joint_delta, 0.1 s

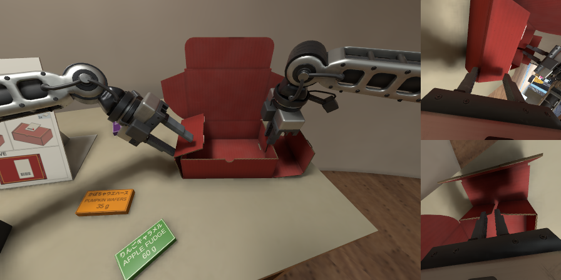R joints 100 57 -96 114 -94 84 -25, 439 -236 76, 20 -2 -98, -97 14 -20, 18. L joints 95 40 -97 101 -54 53 -140, 421 11 104, -11 -70 -71, -11 -70 71, 56. Torso joints 277. Base. Head -10 42. Camera 120 -13 377, 74 -13 -67, -17 -99 0

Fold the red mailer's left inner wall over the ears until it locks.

R488497491488495491494502 L541460469493460523559501 T499 B500500500
